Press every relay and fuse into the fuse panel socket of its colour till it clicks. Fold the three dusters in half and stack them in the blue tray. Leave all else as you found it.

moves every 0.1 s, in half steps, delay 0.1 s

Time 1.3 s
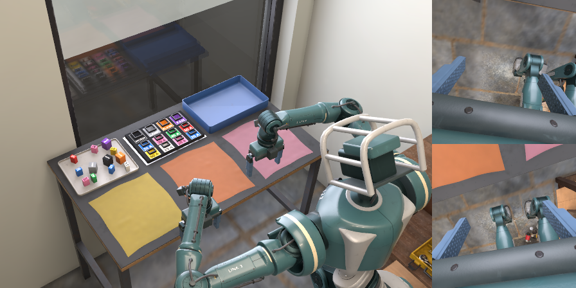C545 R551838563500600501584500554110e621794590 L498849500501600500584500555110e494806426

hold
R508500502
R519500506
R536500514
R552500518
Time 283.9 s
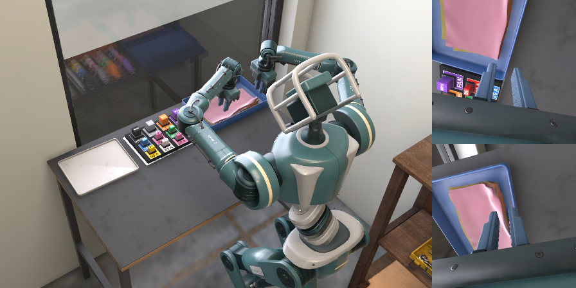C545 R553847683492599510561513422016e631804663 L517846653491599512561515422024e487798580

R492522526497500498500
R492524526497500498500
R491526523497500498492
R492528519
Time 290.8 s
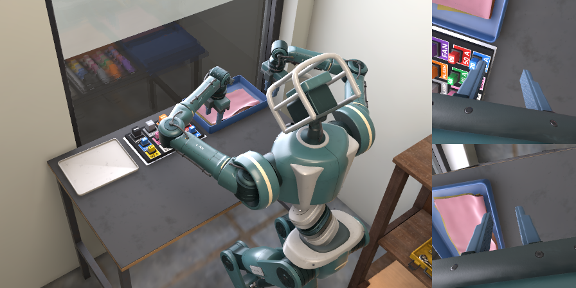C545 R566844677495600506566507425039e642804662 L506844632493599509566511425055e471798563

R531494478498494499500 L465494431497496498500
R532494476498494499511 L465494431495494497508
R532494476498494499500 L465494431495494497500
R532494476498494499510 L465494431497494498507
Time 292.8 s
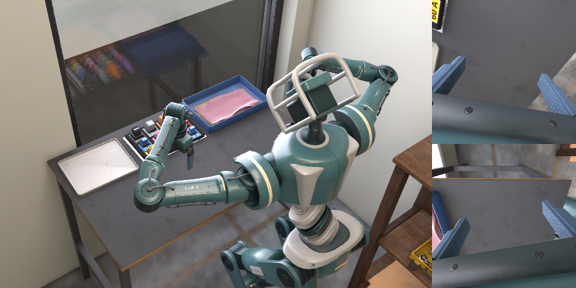C545 R594839656499600500577501437110e668803652 L476838572500600500577500436110e460802500

hold
hold
hold
hold
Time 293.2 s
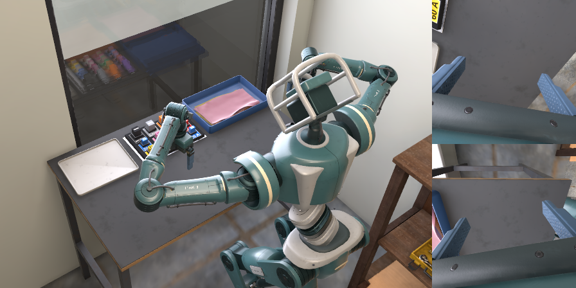C545 R594839656499600500577501437110e668803652 L476838572500600500577500436110e460802501

hold
hold
hold
hold
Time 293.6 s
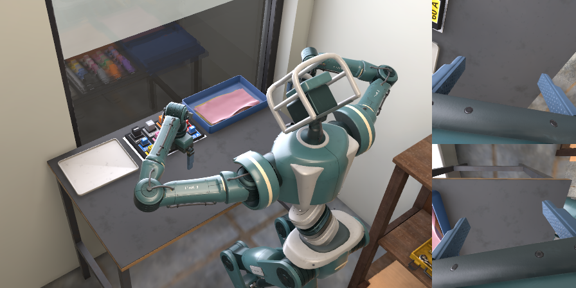C545 R594839656499600500577501437110e668803652 L476838572500600500577500436110e460802501

done
